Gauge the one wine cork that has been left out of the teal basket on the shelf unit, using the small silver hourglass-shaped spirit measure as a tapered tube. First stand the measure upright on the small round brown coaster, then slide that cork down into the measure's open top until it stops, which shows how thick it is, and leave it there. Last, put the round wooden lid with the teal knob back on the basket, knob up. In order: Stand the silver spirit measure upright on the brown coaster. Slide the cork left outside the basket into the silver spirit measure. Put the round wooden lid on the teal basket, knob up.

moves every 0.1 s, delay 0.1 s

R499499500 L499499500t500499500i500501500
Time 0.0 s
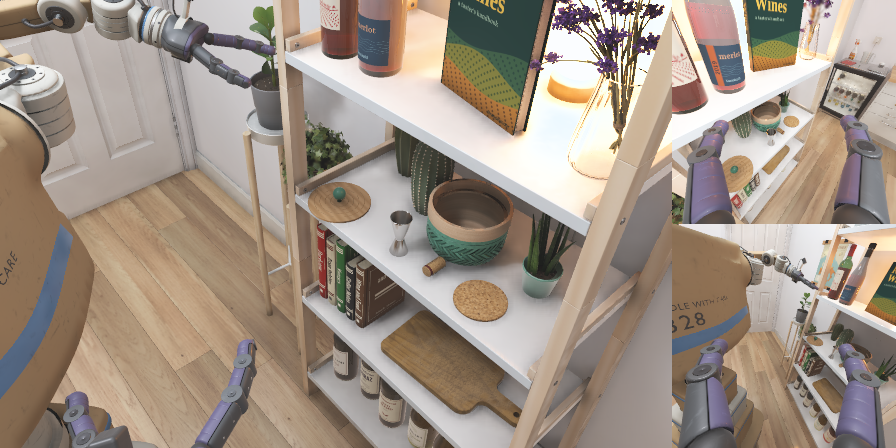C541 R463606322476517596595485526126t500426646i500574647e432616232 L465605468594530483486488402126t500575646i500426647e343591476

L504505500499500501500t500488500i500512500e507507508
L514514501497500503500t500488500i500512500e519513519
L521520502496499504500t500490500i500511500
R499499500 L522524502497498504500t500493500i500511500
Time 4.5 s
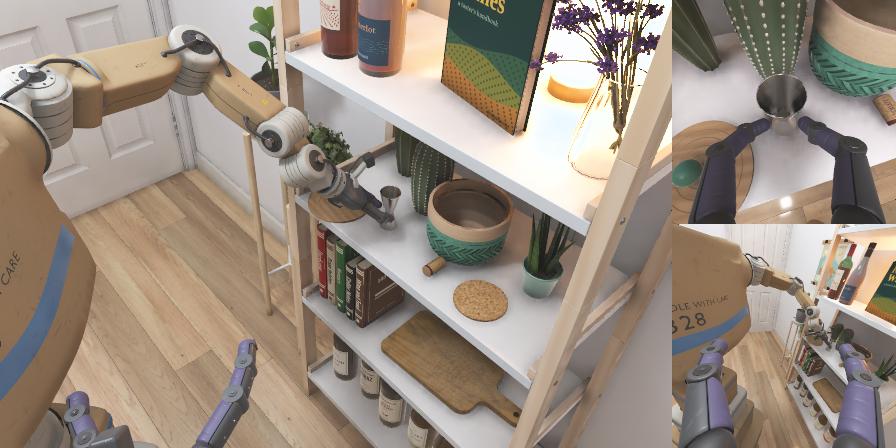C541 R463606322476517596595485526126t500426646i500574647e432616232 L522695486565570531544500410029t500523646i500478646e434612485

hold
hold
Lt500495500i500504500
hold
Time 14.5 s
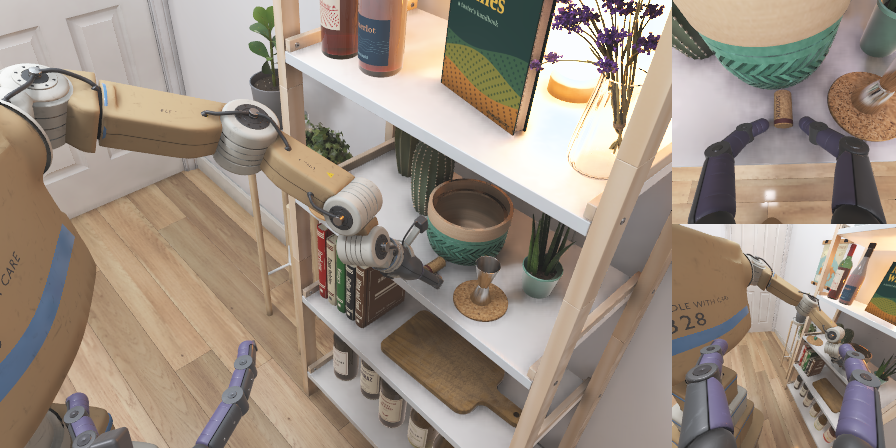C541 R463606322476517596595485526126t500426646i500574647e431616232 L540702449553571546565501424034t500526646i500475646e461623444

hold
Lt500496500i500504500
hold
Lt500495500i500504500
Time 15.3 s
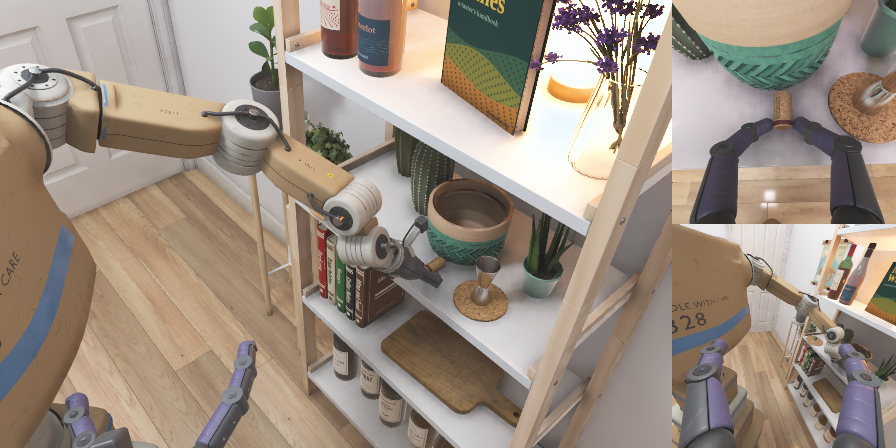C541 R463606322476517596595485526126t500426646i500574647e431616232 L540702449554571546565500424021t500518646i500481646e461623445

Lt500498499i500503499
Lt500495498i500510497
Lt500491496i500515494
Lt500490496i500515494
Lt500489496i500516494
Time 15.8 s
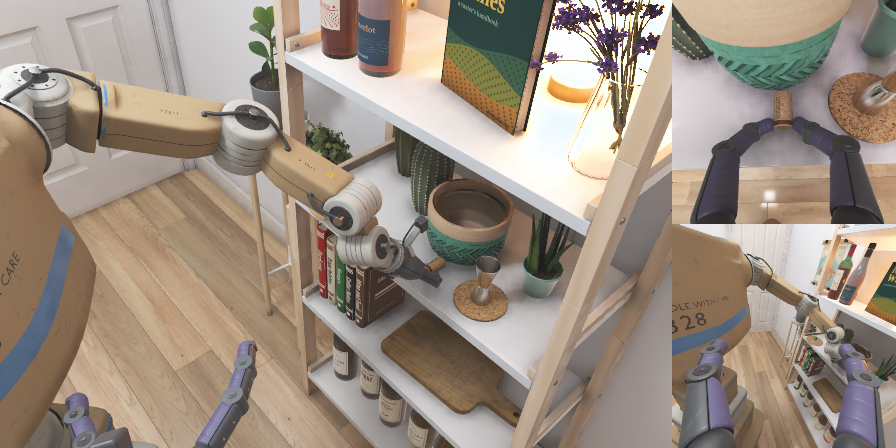C541 R463606322476517596595485526126t500426646i500574647e431616232 L540702449554571546565500424017t500517646i500483646e461623445

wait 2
L493485494495494496500
L490472488489487491500
L494466490481479486500
L501466494475472482500
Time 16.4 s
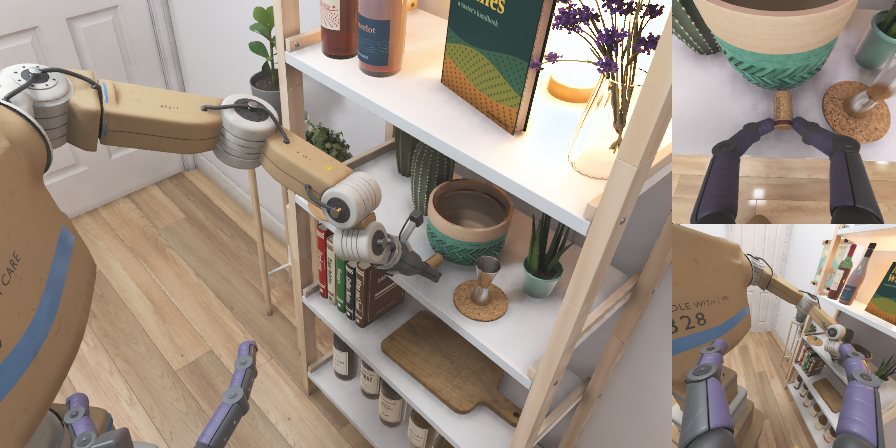C541 R463606322476517596595485526126t500426646i500574647e431616232 L538694446554571545573486433017t500517646i500483646e460622450

L505467496472469480500
L506469496472469480500
L506470497472468480500
L507471497472468480500
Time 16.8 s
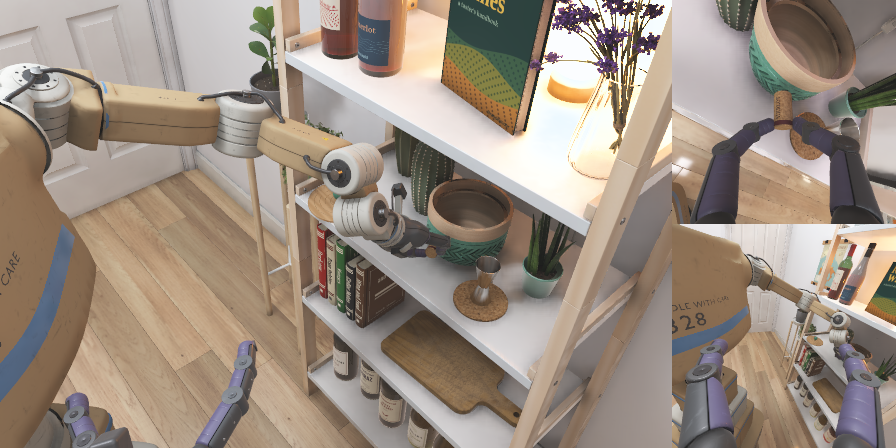C541 R463606322476517596595485526126t500426646i500574647e431616232 L541681444556572541582444485017t500517646i500483646e458622452

L508474496471468480500
L510477495470468480500
L513483494471468481500
L515489493471469483500
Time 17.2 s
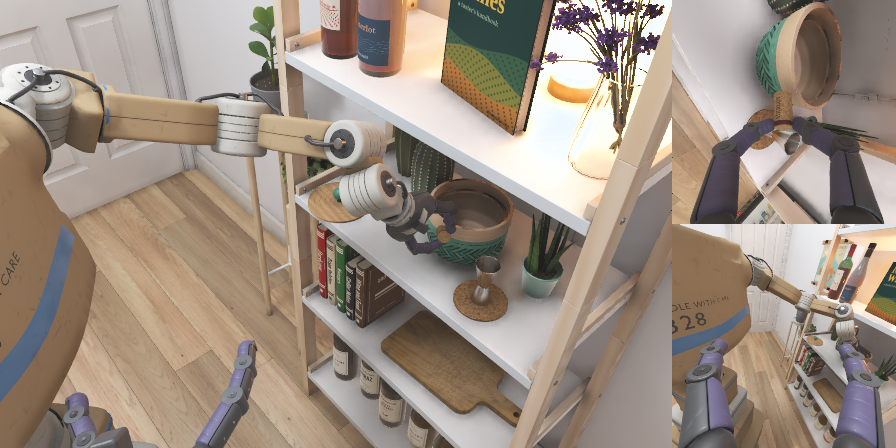C541 R463606322476517596595485526126t500426646i500574647e431616232 L546671442559572537555431547017t500517646i500483646e458624451

L517492492470469483500
L517494492470470483500
L517495492470469482500
L518495491470469482500
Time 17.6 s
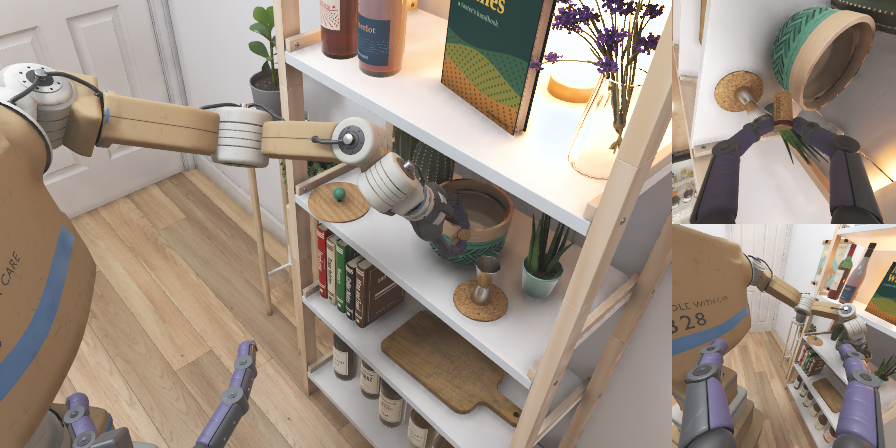C541 R463606322476517596595485526126t500426646i500574647e431616232 L553669439560572533513450586017t500517646i500483646e459626447

L520498488469469483500
L519500487471472484500
L512500491482482489500
L503499497494494495500
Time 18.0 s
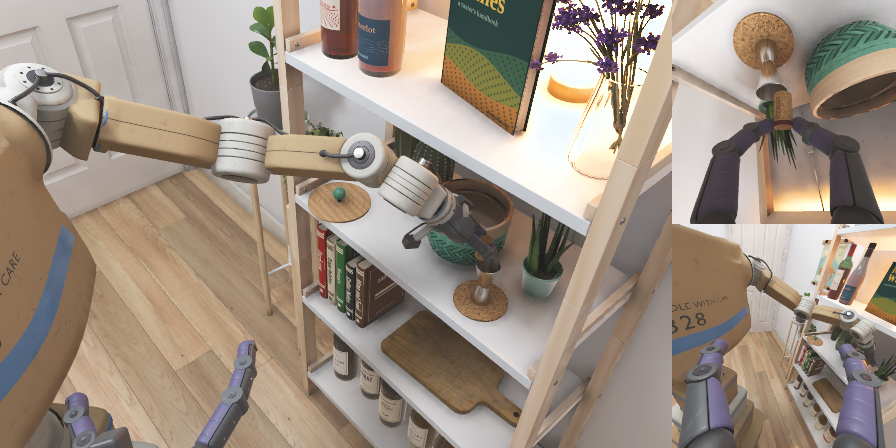C541 R463606322476517596595485526126t500426646i500574647e431616232 L562669434564571530463494593017t500517646i500483646e461627439

hold
hold
L498506500
L498513500
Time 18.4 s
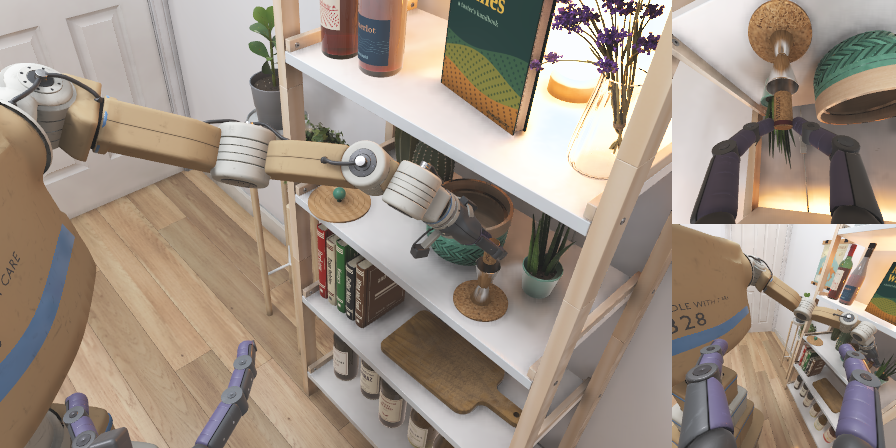C541 R463606322476517596595485526126t500426646i500574647e431616232 L563669434565570529458501591017t500517646i500483646e461628438

L498517500
L498517500
L498512500
L498507500t500492497i500512496
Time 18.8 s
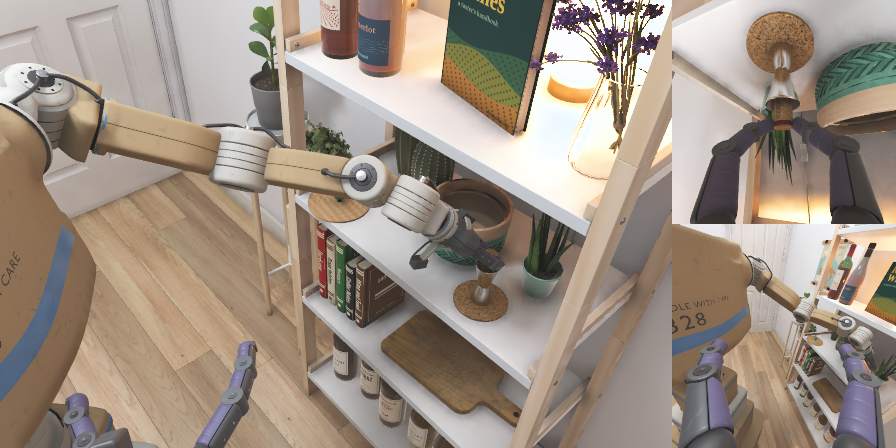C541 R463606322476517596595485526126t500426646i500574647e431616232 L563677434565570530458501591017t500517646i500483646e460630437

L498502500t500497499i500504499
Lt500501500i500499500
Lt500503500i500497500
L498499501
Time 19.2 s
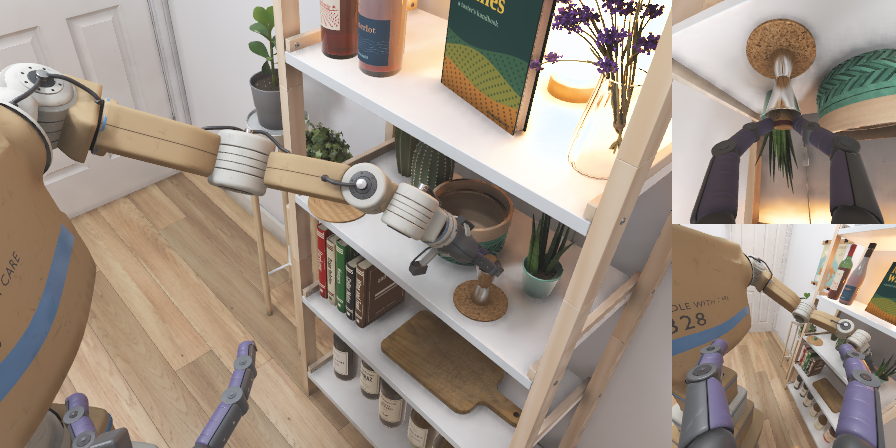C541 R463606322476517596595485526126t500426646i500574647e431616232 L563678433565570530458501591021t500518646i500481646e460630436

hold
Lt500502500
hold
hold
Li500499500
Lt500501500
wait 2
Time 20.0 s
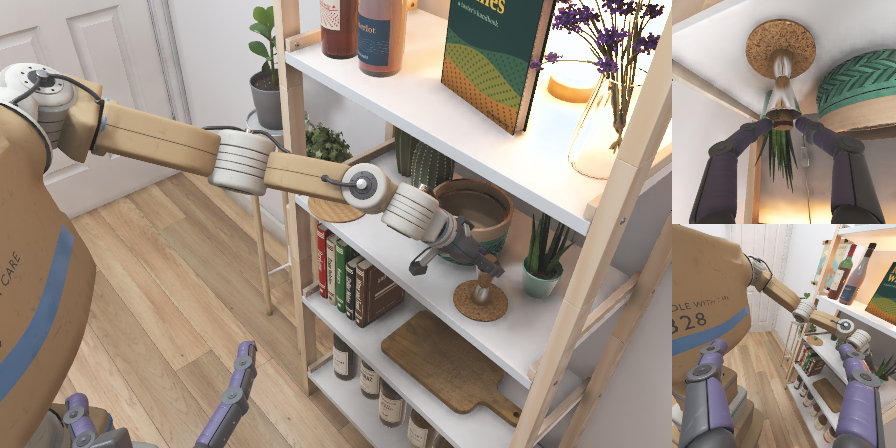C541 R463606322476517596595485526126t500426646i500574647e431616232 L563678433565570530458501591027t500522646i500478646e460630436

L497498500
hold
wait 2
L488489496497497498500t500509500i500491500
L476481493494492495500
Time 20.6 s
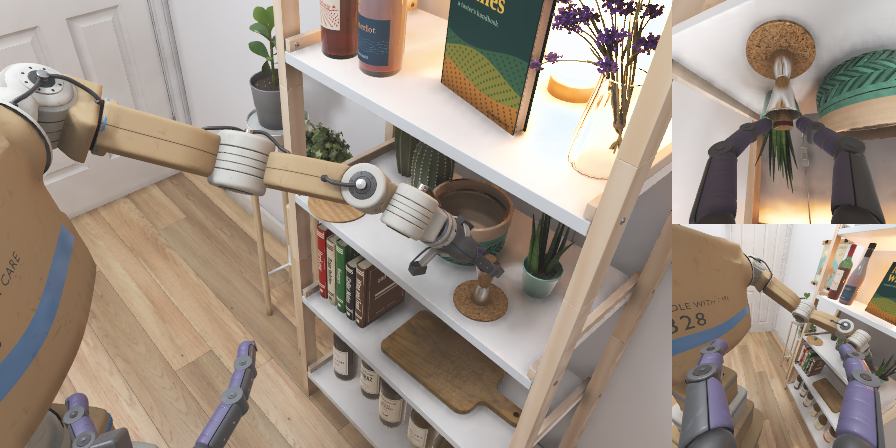C541 R463606322476517596595485526126t500426646i500574647e431616232 L563678433565570530458501591027t500522646i500478646e460630437

L464483500485484489500
L457489511477476483500
L458496523473472480500
L463501529471471479500i500499500
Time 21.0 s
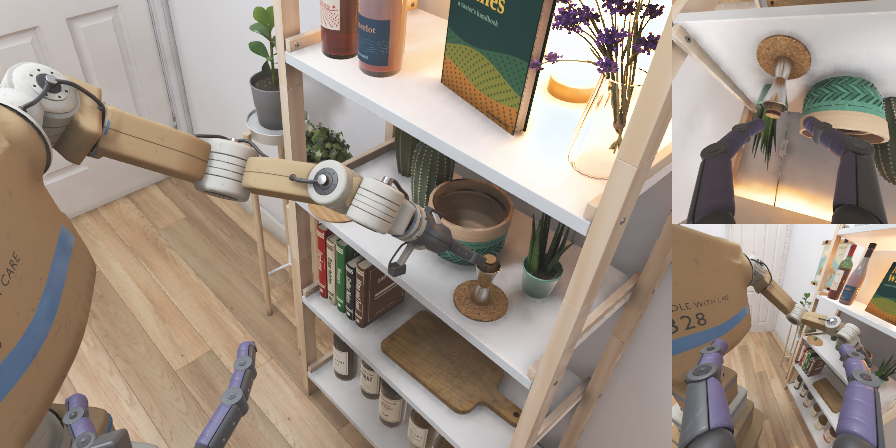C541 R463606322476517596595485526126t500426646i500574647e431616232 L550672433569566530442525577044t500531646i500470646e449642447

L467503532470471479500
L467504532471471478500
L466504533471470478500e475496533
L467504533471471478500
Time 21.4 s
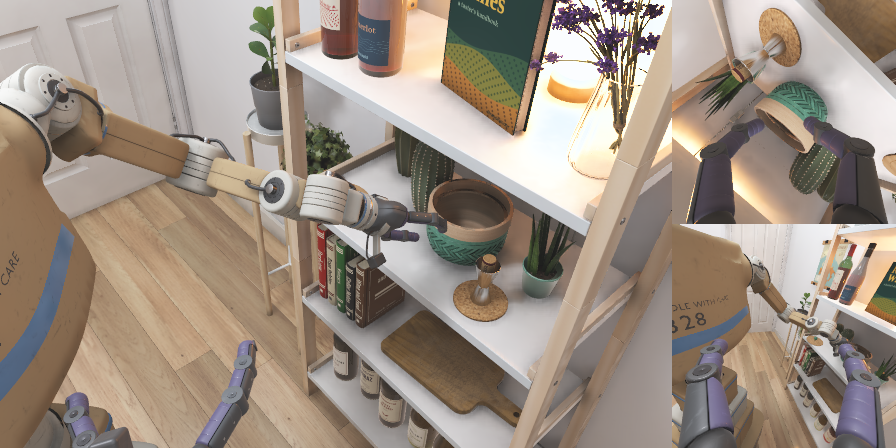C541 R463606322476517596595485526126t500426646i500574647e432616232 L533673448575555536436573522045t500531646i500469646e431647465

L467504533470471478500
L466506533471473477500
L464509535470474476500
L464511537469475474500
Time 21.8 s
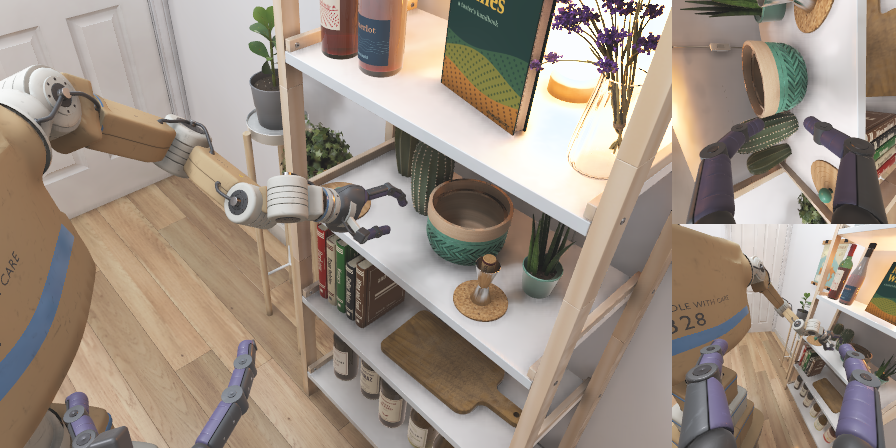C541 R463606322476517596595485526126t500426646i500574647e432616232 L519676461576548544466587464045t500531646i500469646e421645474

L463513537469477473500
L463515538470478472500e463503510
L463516537470479471500e467501508
L464516536470479471500
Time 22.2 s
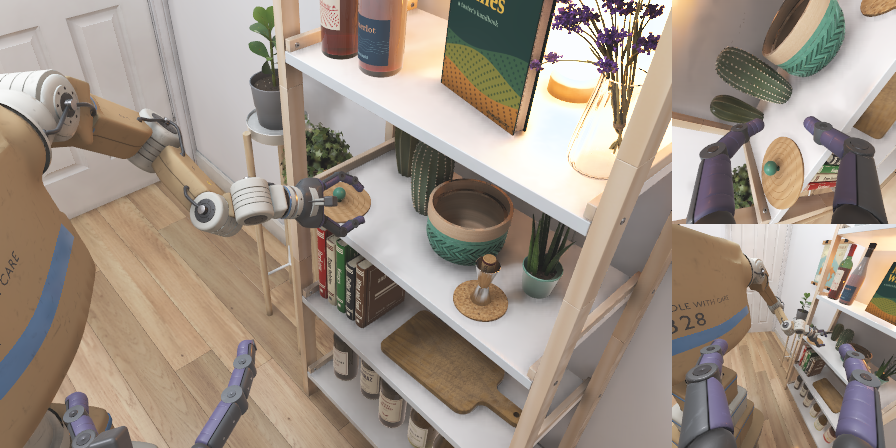C541 R463606322476517596595485526126t500426646i500574647e432616232 L503682477578538550516564425045t500531646i500469646e405646479

L464515535470480472500
L466514533472481474500
L472511527477484478500
L480508519484488485500
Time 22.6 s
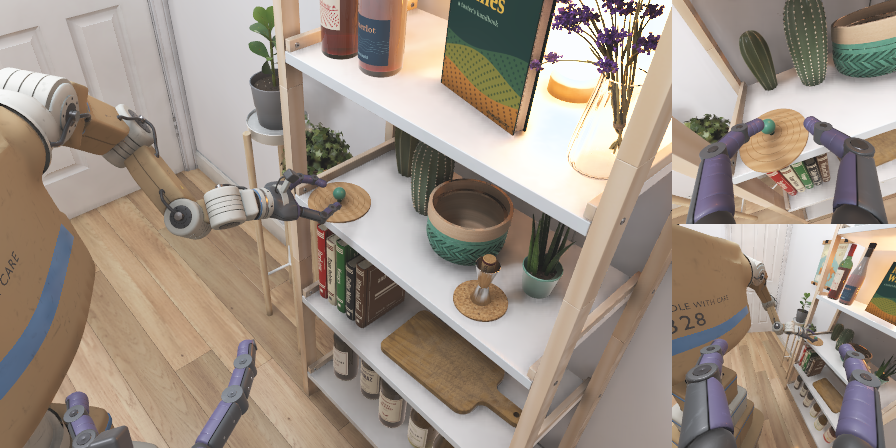C541 R463606322476517596595485526126t500426646i500574647e432616232 L489688492577529557555515418045t500531646i500469646e394646480

L489504510491493492500
hold
hold
hold
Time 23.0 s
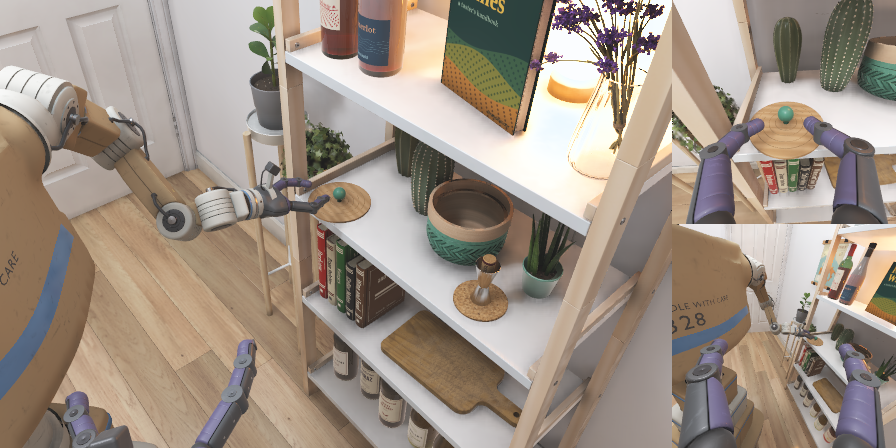C541 R463606322476517596595485526126t500426646i500574647e432616232 L485690496575528560563500422045t500531646i500469646e392647480

hold
hold
L500498499
L501498498
hold
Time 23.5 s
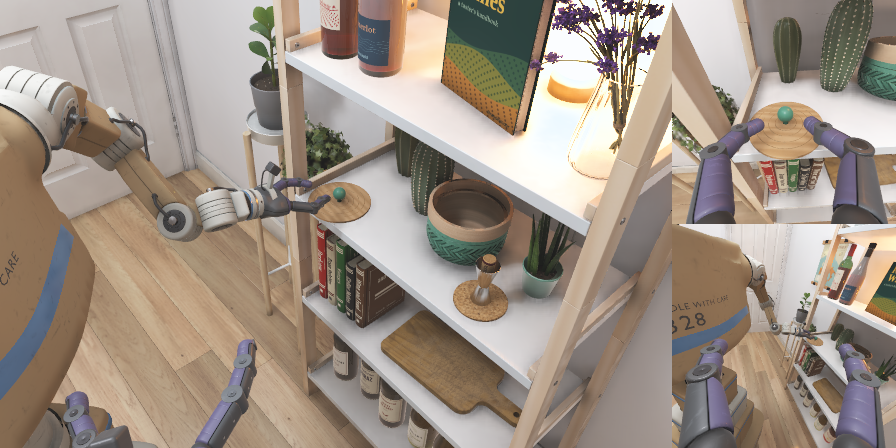C541 R463606322476517596595485526126t500426646i500574647e432616232 L485690495575528560563500422045t500531646i500469646e392647479

hold
L498499500
L500500501
L507505506t500495500i500508499
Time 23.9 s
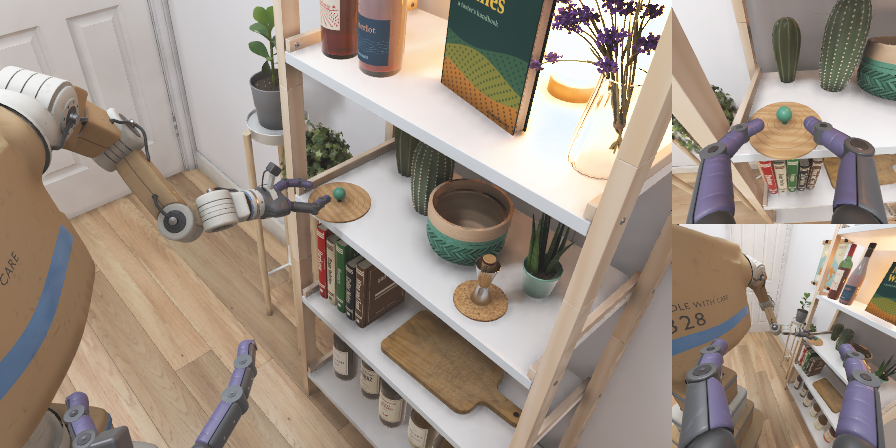C541 R463606322476517596595485526126t500426646i500574647e432616232 L486690495575528560563500422045t500531646i500469646e392647479

L515510512t500497500i500503500
L519513515t500493499i500510498
L519513515t500501500i500499500e514502497
L516511513
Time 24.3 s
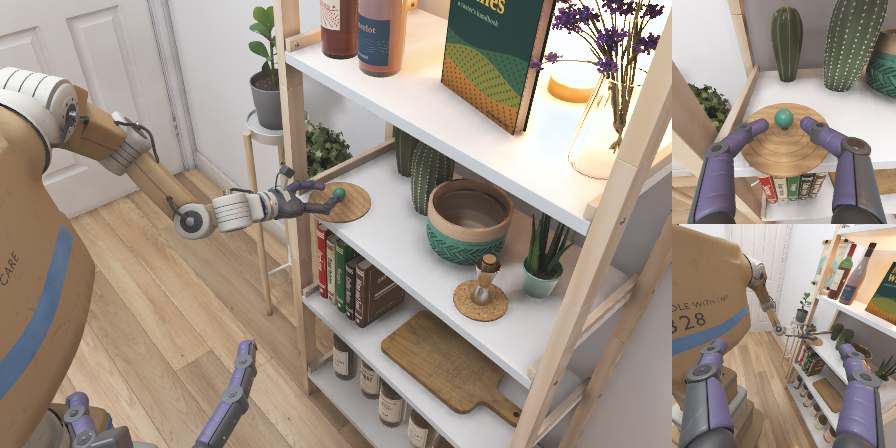C541 R463606322476517596595485526126t500426646i500574647e432616232 L493696501575527561563500422033t500526645i500476645e397649478

L512508510i500496501
L506504505
hold
hold
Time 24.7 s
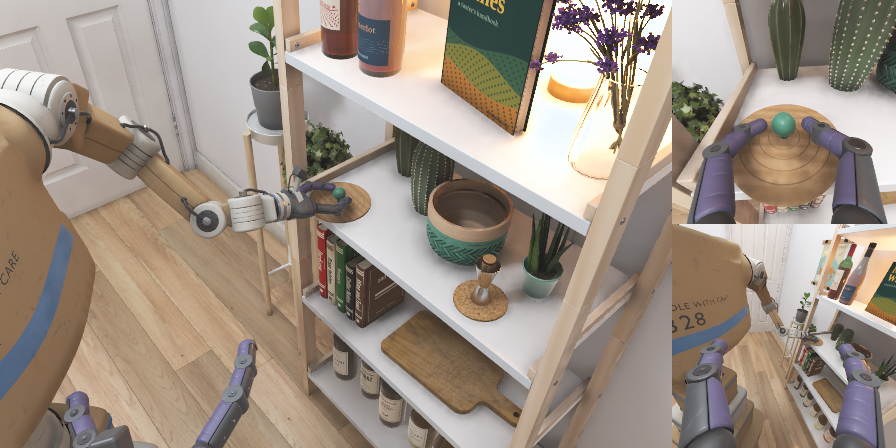C541 R463606322476517596595485526126t500426646i500574647e432616232 L497699504575528560563500422039t500529646i500473646e400650477

Lt500496500i500504500
hold
Lt500496500i500504500
Lt500496500i500504500
Lt500496500i500504500
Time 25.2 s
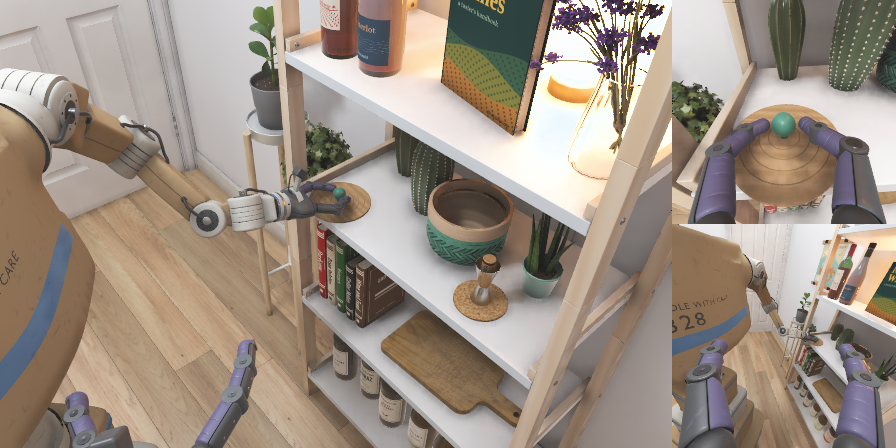C541 R463606322476517596595485526126t500426646i500574647e432616232 L497699504575528560563500422032t500525646i500476646e400650477

Lt500496500i500504500
Lt500496500i500504500
Lt500495498i500509497
Lt500489496i500518493
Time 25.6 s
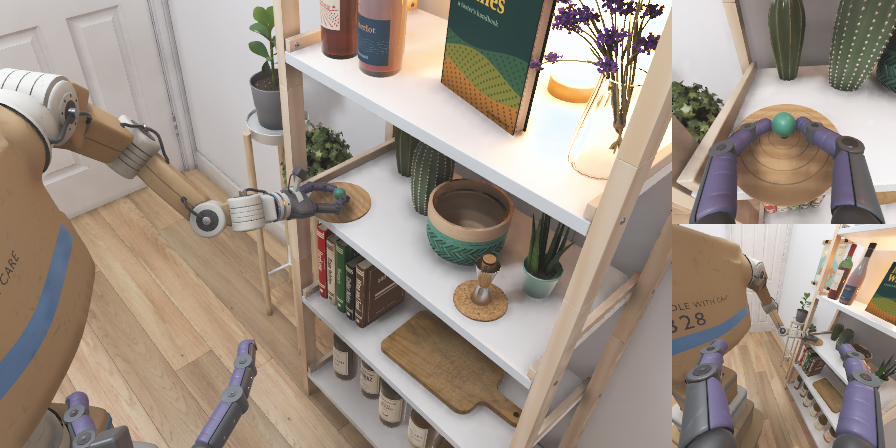C541 R463606322476517596595485526126t500426646i500574647e432616232 L497699504575528560563500422025t500521646i500479647e400650477

Lt500484493i500525489
hold
Lt500483493i500525489
Li500526489
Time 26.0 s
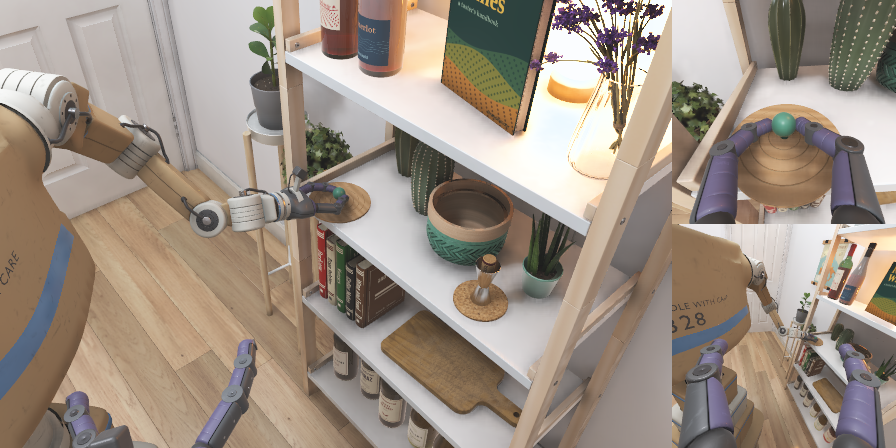C541 R463606322476517596595485526126t500426646i500574647e432616232 L497699504575528560563500422022t500519645i500481646e400650477

hold
Lt500483493i500527488
L499496499t500482493
L500483498
L502467496500501500500
L504456494e501478518
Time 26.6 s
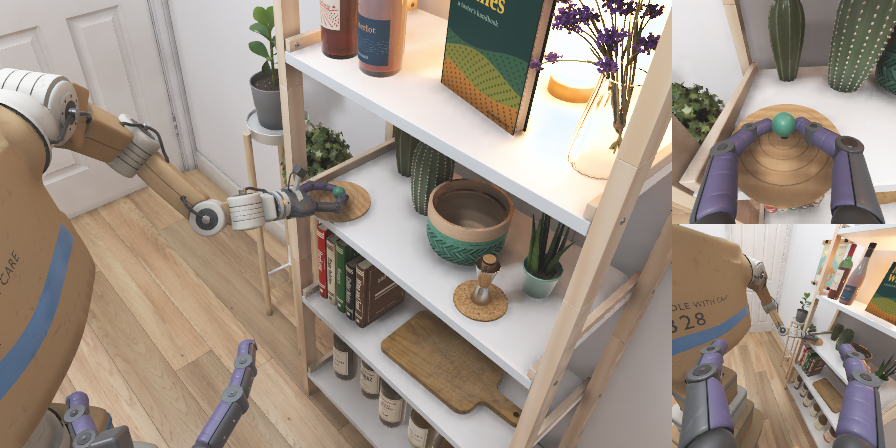C541 R463606322476517596595485526126t500426646i500574647e432616232 L497694504575528560563500422022t500519645i500481646e399646480

L507451490500501499500e505477517
L512451485500502499500
L517456479501503500500
L524469470501505500500
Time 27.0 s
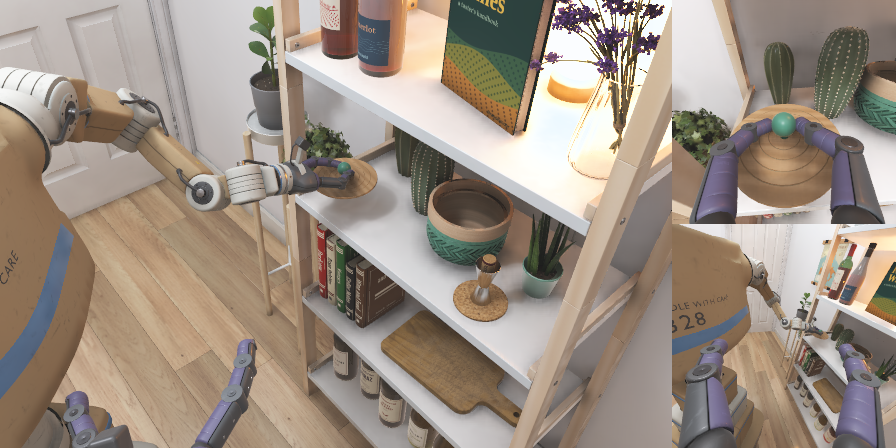C541 R463606322476517596595485526126t500426646i500574647e432616232 L502675499576528558561500421022t500519645i500481646e402639485

L530482463500506500500
L533491460500506500500
L533495460500506499500e529520475
L532497459500506499500e529516475
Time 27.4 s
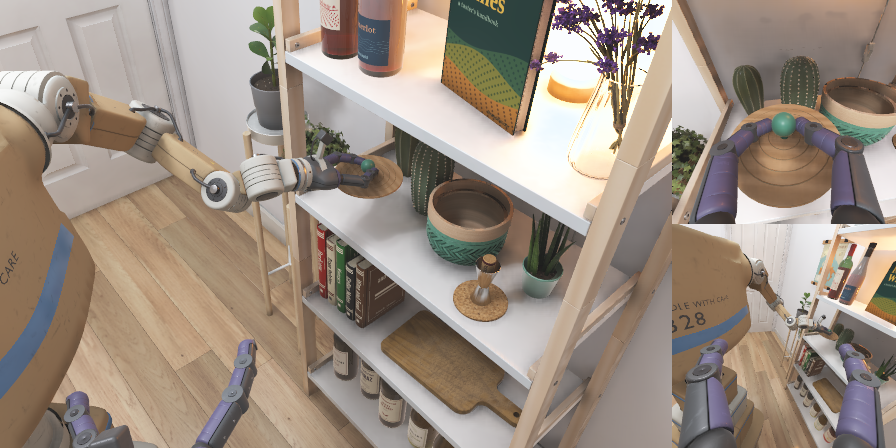C541 R463606322476517596595485526126t500426646i500574647e432616232 L515668484580528552555501416022t500519645i500481646e412647477

L533497458500506500500
L533496458500506500500
L533496460500506500500
L537497467499506501500
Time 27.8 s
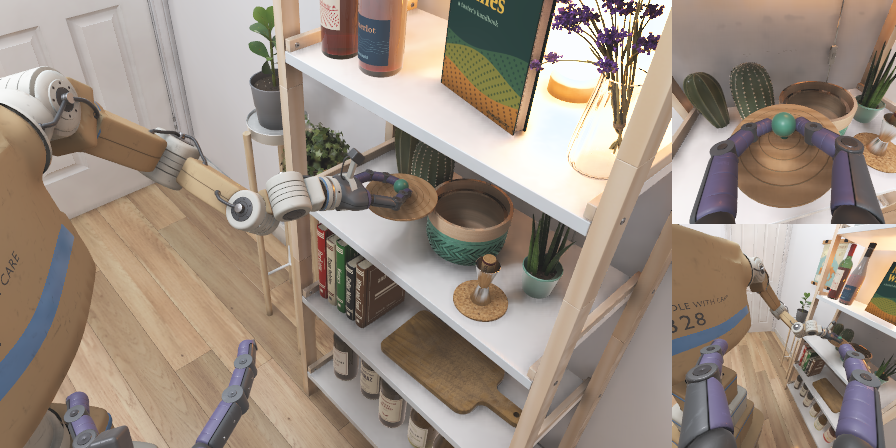C541 R463606322476517596595485526126t500426646i500574647e432616232 L528668469584528547549501413022t500519645i500481646e422651468

L540497480498505503500e527497480
L540498501497504505500e525491488
L534499519497502507500
L525500523497501506500
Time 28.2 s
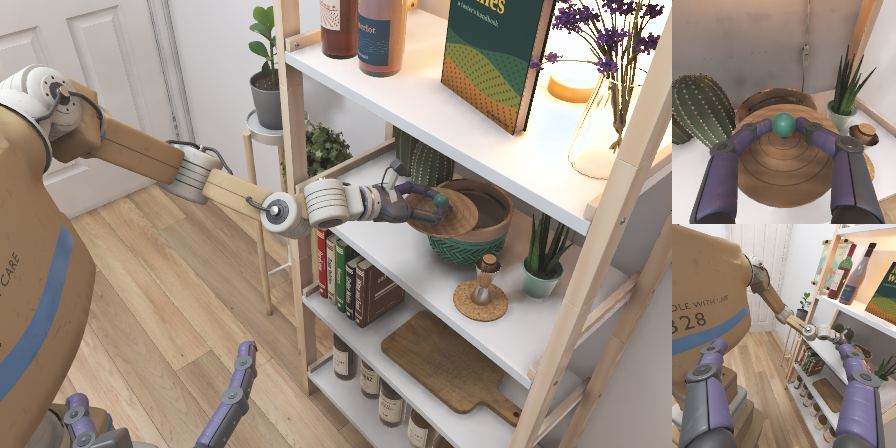C541 R463606322476517596595485526126t500426646i500574647e432616232 L548667461585533540542501409022t500519645i500481646e435650458

L516500518497500504500
L507500510498500503500
hold
hold
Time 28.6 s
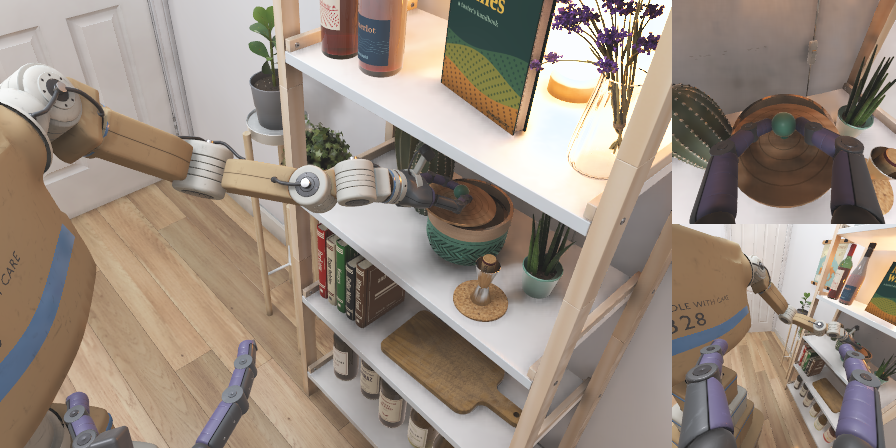C541 R463606322476517596595485526126t500426646i500574647e431616232 L554668467583540539542501409022t500519645i500481646e439648457

hold
hold
hold
L498498501
hold
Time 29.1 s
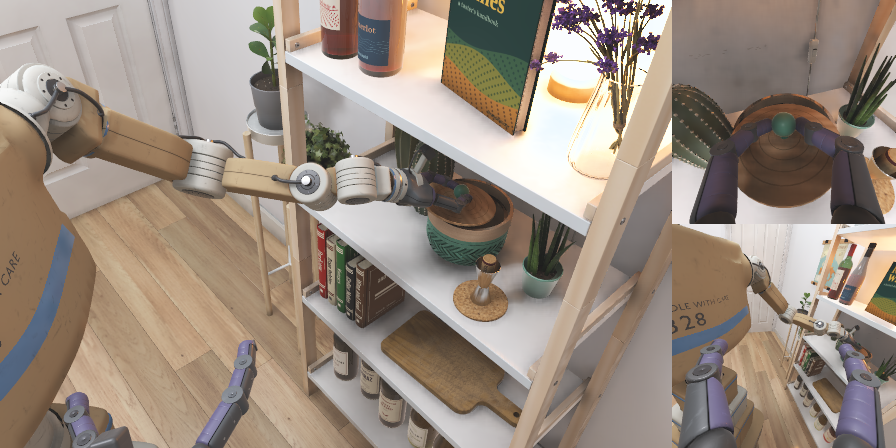C541 R463606322476517596595485526126t500426646i500574647e432616232 L554668468583540539542501409022t500519645i500481646e438648457

hold
hold
L508501504
L517504508
L518503508
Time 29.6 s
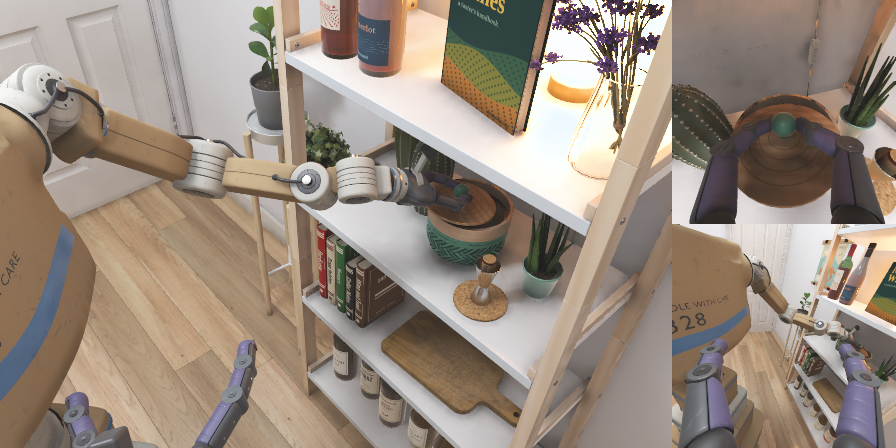C541 R463606322476517596595485526126t500426646i500574647e432616232 L557669469583540539542501409022t500519645i500481646e442646455

L512502505
L506500503
L502501502
L500505501500500498500
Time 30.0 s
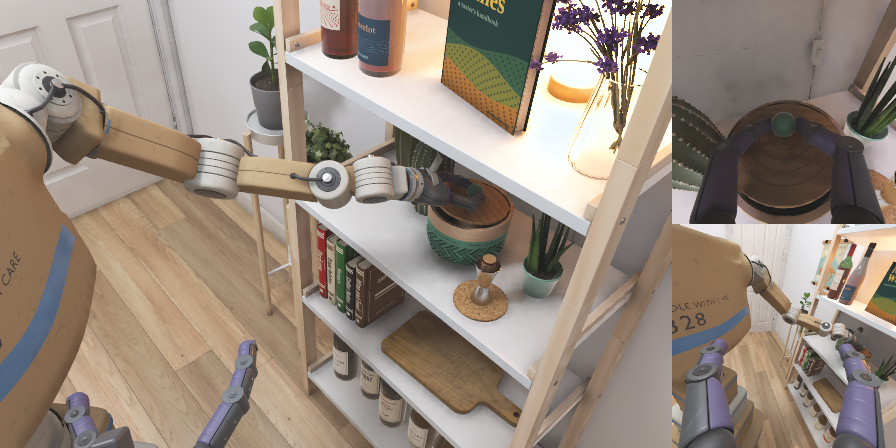C541 R463606322476517596595485526126t500426646i500574647e431616232 L562671471583540539542501409022t500519645i500481646e445644452

L498509500501500497500
L497510499502500495500
L496509498503500493500
L495506498503500493500
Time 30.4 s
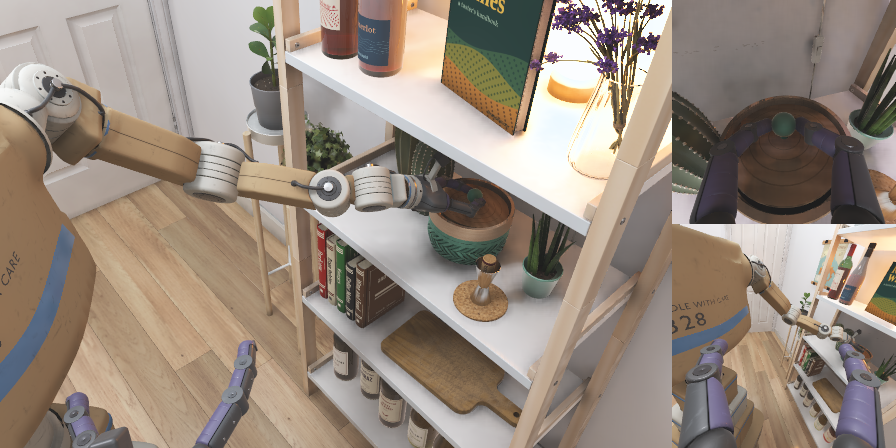C541 R463606322476517596595485526126t500426646i500574647e432616232 L562675471585534539542500409022t500519645i500481646e444646450

L496504499503500495500
L497501500
hold
hold
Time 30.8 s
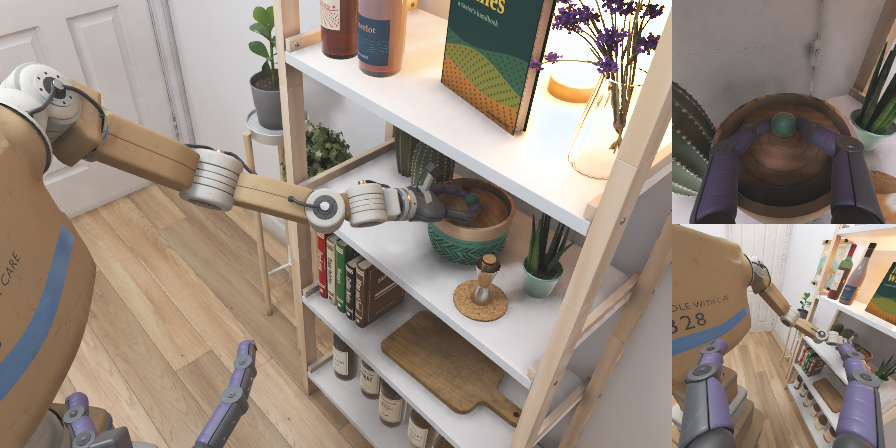C541 R463606322476517596595485526126t500426646i500574647e432616232 L561676471587528540542501409022t500519645i500481646e444648449

hold
Lt500491497i500514495
Lt500501500i500501500
Lt500502500i500498500
Lt500504500i500496500
Lt500505500i500494500
Lt500505500i500494500
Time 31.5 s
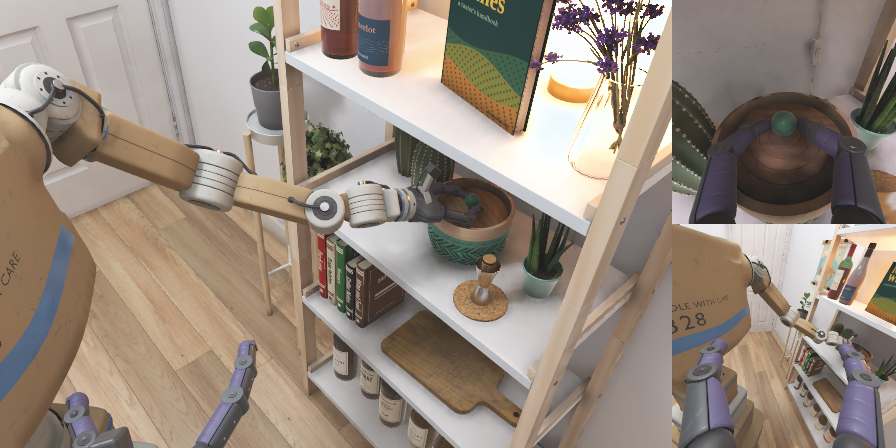C541 R463606322476517596595485526126t500426646i500574647e432616232 L561677471587528540542501409031t500524645i500477646e443648449

hold
hold
L492493497t500506501i500495501
L481484492e484506517
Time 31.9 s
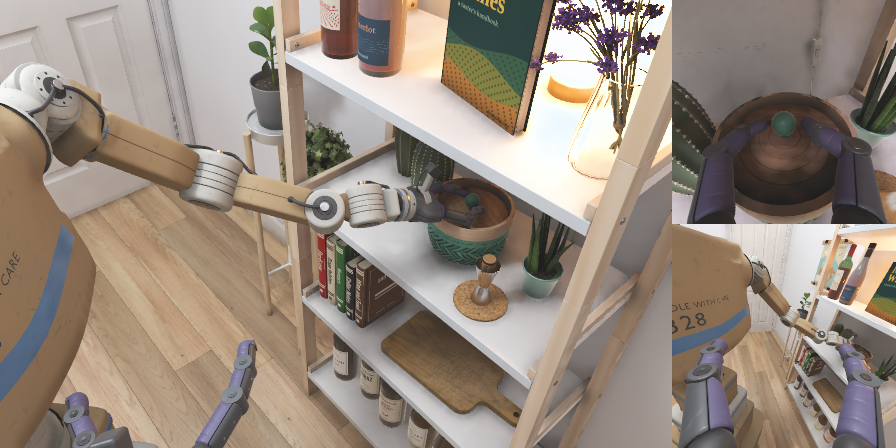C541 R463606322476517596595485526126t500426646i500574647e432616232 L560676470587528540542501409040t500529646i500472646e442648450

L467479487499500501500t500510500i500490500
L457479482497500504500t500507500
L452482480496500507500
L450487478496500509500e478502518
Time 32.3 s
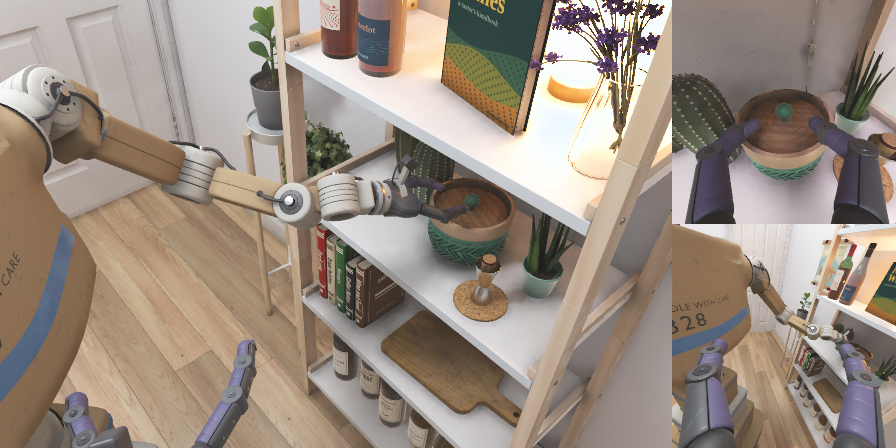C541 R463606322476517596595485526126t500426646i500574647e432617232 L544668463585535539542500409058t500538646i500463646e430652460

L453492479496500509500e484499516
L459493483497499509500
L472495488497499506500
L487497494
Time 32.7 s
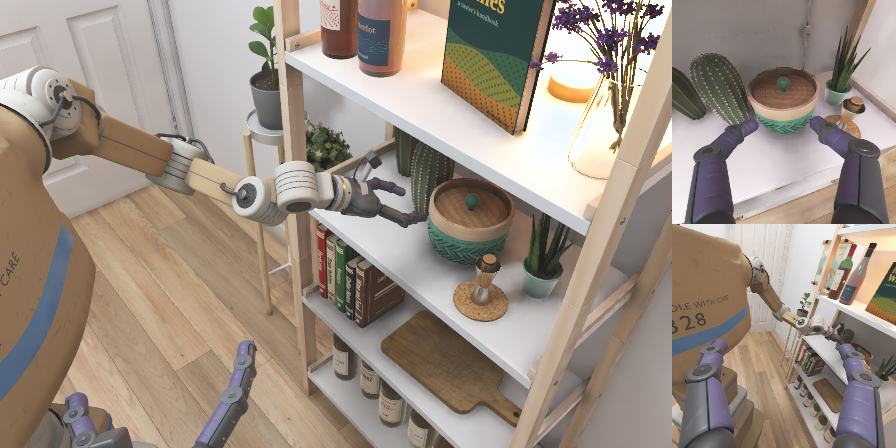C541 R463606322476517596595485526126t500426646i500574647e432616232 L528666456581545537542500409060t500538646i500462646e425652465

L496499499500500501500
hold
hold
hold
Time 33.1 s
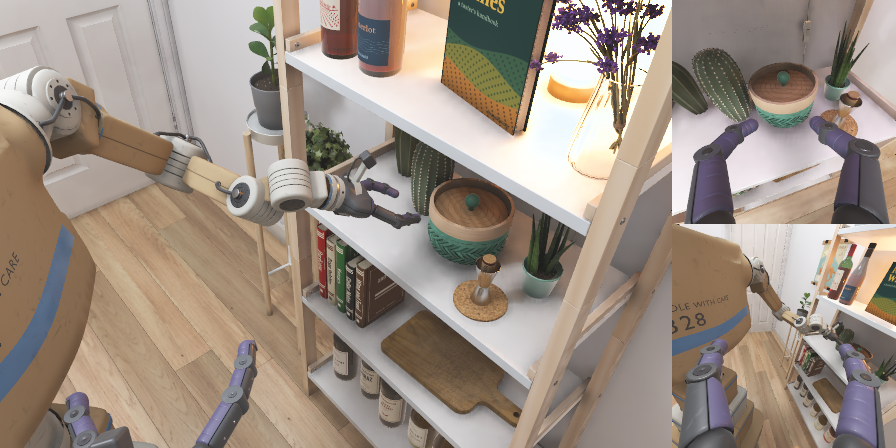C541 R463606322476517596595485526126t500426646i500574647e432616232 L527666455580547537542500409060t500538646i500462646e425651466

hold
hold
hold
hold
